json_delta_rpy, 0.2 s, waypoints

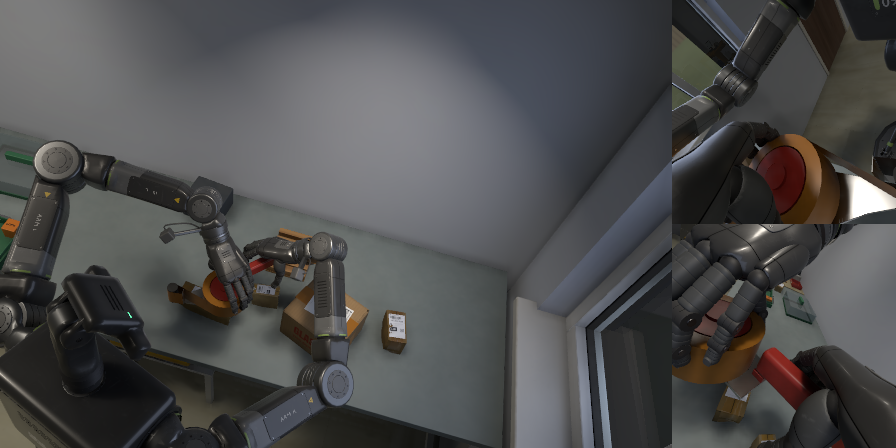R 501 -20 202, -24 19 -95, -6 98 21, 78, tips 15 0 124, 21 93 125, 4 93 126, -13 94 121, -27 95 107. L 389 -3 241, -2 -6 -100, 34 94 -7, 96, tips 1 16 119, 23 -106 122, 3 -105 124, -15 -97 121, -33 -83 111. Base. Camera -140 -444 1387, 59 24 -77, 54 -82 16

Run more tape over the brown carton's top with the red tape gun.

{"right": {"position": {"x": -2.3, "y": 1.9, "z": -10.8}, "rotation": {"roll": 0.0, "pitch": 0.0, "yaw": -0.1}, "thumb": {"thumb_x": 0.1, "thumb_y": -0.2, "thumb_z": -0.2}, "index": {"index_x": -0.1, "index_y": 0.1, "index_z": 0.0}, "middle": {"middle_x": 0.0, "middle_y": 0.2, "middle_z": 0.0}, "ring": {"ring_x": -0.1, "ring_y": 0.2, "ring_z": 0.2}, "little": {"little_x": 0.1, "little_y": 0.2, "little_z": 0.0}}, "left": {"position": {"x": 0.3, "y": -0.5, "z": 1.6}, "rotation": {"roll": 0.2, "pitch": 0.1, "yaw": 0.8}, "grip": 0.96, "thumb": {"thumb_x": -1.7, "thumb_y": -35.1, "thumb_z": 6.1}, "index": {"index_x": -0.9, "index_y": 14.1, "index_z": 2.9}, "middle": {"middle_x": -0.2, "middle_y": 12.2, "middle_z": 0.8}, "ring": {"ring_x": 1.5, "ring_y": 13.6, "ring_z": 0.7}, "little": {"little_x": 2.8, "little_y": 4.9, "little_z": 0.5}}, "base": {"forward": -0.1, "left": -0.6, "turn_left": 0.0}}
